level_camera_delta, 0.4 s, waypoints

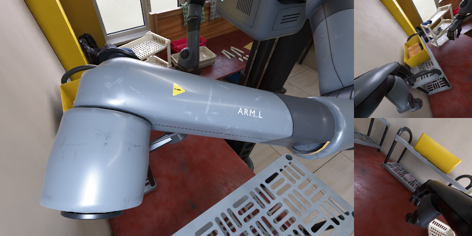R -54 606 666, -13 98 -17, -76 -21 -62, 28, tips 17 24 123, 26 69 125, 6 69 124, -15 69 121. L -129 326 143, -1 100 -5, 70 -3 -71, 45, tips 17 -16 124, 26 -77 125, 6 -78 124, -15 -78 121. Base. Camera 743, -2 75 66, 100 3 0

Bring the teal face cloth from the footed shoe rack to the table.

R500500500500500500501t500500500i500500500m500500499r500500500 L535528424500485501501t500500500i500500500m500500500r500499500 B500500500
